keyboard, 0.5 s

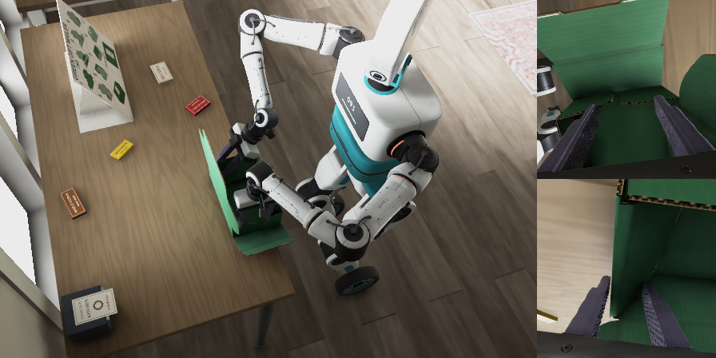R -81 1460 942, -57 78 -25, 35 -4 -94, 44. L 37 1426 740, -3 100 -1, -94 -3 -33, 76. Base. Camera 1514, 5 85 53, 100 -6 0

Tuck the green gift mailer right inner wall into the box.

R> d1 f26 w6 j5 x31
